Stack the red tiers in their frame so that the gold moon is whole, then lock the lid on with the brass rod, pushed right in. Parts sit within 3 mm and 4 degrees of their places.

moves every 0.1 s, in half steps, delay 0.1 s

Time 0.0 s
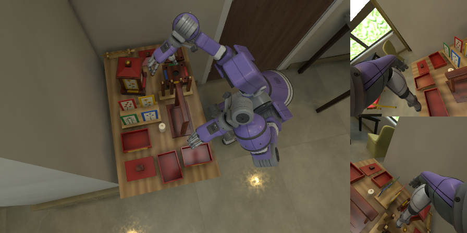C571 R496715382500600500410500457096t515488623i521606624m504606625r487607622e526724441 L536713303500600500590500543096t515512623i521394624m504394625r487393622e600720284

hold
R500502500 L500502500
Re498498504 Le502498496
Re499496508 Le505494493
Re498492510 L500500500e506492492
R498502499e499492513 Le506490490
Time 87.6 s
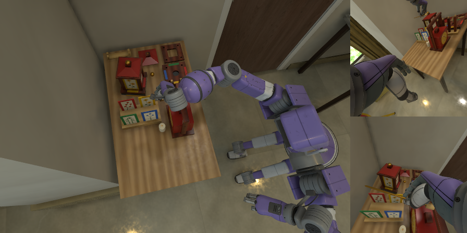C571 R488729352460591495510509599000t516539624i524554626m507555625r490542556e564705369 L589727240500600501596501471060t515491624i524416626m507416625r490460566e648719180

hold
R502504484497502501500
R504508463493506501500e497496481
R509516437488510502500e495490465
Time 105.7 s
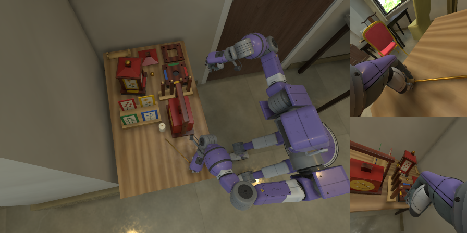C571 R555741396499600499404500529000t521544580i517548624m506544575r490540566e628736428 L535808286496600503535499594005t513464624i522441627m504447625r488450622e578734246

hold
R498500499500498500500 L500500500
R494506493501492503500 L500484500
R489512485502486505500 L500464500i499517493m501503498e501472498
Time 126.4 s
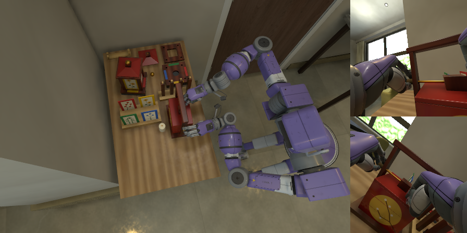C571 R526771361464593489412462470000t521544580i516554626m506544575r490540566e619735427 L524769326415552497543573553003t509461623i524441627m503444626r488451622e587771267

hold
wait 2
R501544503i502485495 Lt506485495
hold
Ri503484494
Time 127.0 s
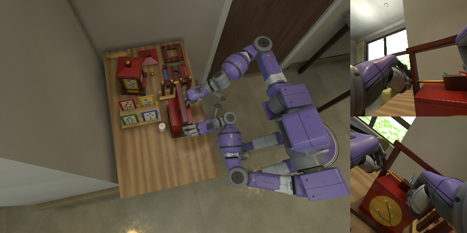C571 R526771361464593488412462470000t521544580i516553626m506544575r490540566e619735427 L524769326414552497543573553003t509460623i524441627m503444626r488451622e587771268

Ri503481493
Ri504481492 L496500509500502500500
Ri503480492 L495498502500500500500
R502544501502500490500i502480491 L494498500
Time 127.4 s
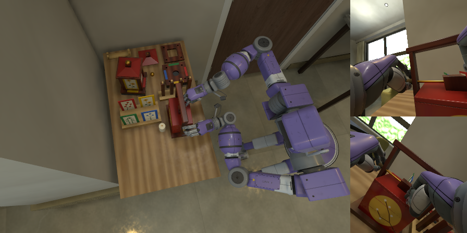C571 R526771361464593488413462470000t521544580i517551626m506544575r490540566e619735427 L524768326414552497542573554003t509461623i524441626m503445626r488451622e587771267

Ri504480491 L496500500500500500500
Ri504480491 Lt506482493i497514495r500501500
Ri504479491
hold
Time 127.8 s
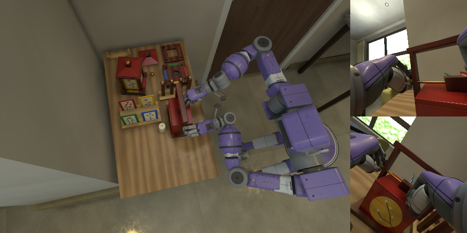C571 R526771361464592487413462470000t521544580i517550625m506544575r490540566e619735427 L524768326414552497542573554003t510462623i524442626m503446626r488452622e587771267

hold
R502532505503500493500i504480490 Lt504486496i498511497m501504498
R503518503502500494500 Lt501495499i499504499m500501499
R508500501502500496500 Lt500501500i500499500m500499500r500499500
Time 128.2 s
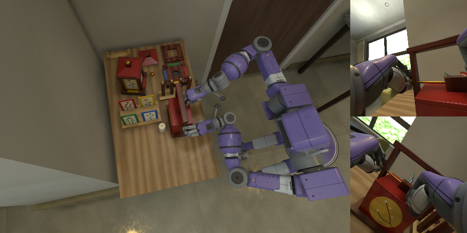C571 R526771361464593488413462470000t521544580i517547624m506544575r490540566e619735427 L524768326414552497542573554004t509463624i524442627m503445626r488452622e587771267

R516484502501500498500 L496500498t500501500i500498500m500499500r500498500
R528476505i502491495e528510505 L498498484t501502500i500498500m500498500r500497500e494494482
R537474509499500502500i499505503 L501494466t501502500i500498500m500497500r500497500
R545480523i498509505 L506490448t502504500i500494500m500493500r500493500
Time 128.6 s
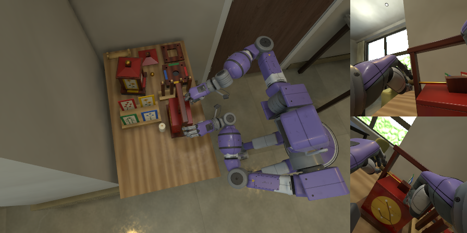C571 R531767362464593488413462470000t521543580i520535619m506544575r490540566e624736428 L524768323414552497542573554010t509467624i524440627m503443626r488449622e586771264

R547484539i498509505 L509482437t504509500i499491499m500489500r500487500
R543484552i498508504 L512478434t504507500i498493499m501491500r500483501e496496436
R538486555 L512474434i498497499r500488500e502502438
R526490547 L510478444t502501500e513516453
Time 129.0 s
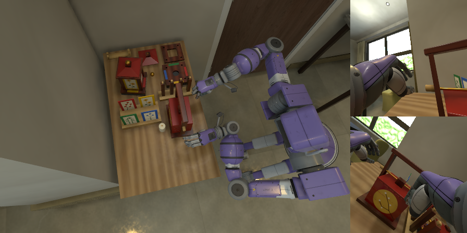C571 R540763372464592487413462470000t521544580i518546624m506544575r490540566e639739428 L526763310414552497542573554026t513474624i522432626m504433626r488433622e586771251

R516494535i500502501 L506486459i499501500e517524470
R508498516 L502492479e512516487
Le503508497
R500500500
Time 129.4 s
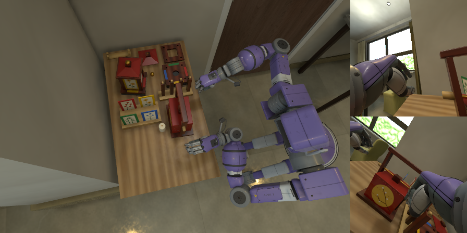C571 R542762376464592487413462470000t521544580i517548625m506544575r490540566e644739428 L527761304414552497542573554026t514474624i521433626m504433626r488432622e589774247

hold
hold
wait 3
L503500499
hold
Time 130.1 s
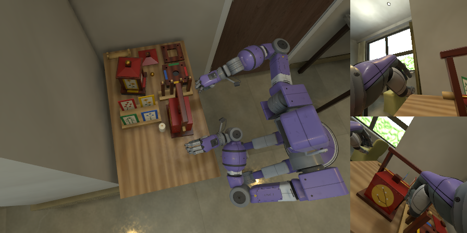C571 R542762376464593487413462470000t521544580i518548625m506544575r490540566e644740428 L527761304414552497542573554026t514474624i521433626m504433626r488432622e589774247

hold
hold
hold
hold
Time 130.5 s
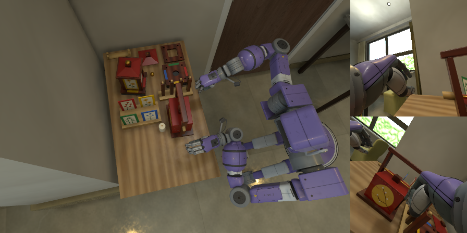C571 R542762376464593487413462470000t521544580i518548625m506544575r490540566e644740428 L527761304414552497542573554026t514474624i521433626m504433626r488432622e589774247

hold
hold
hold
hold
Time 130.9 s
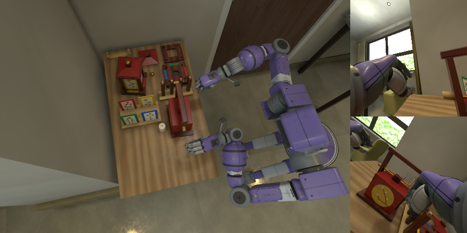C571 R542762376464593487413462470000t521544580i518548625m506544575r490540566e644740428 L527761304414552497542573554026t514474624i521433626m504433626r488432622e589774247

done
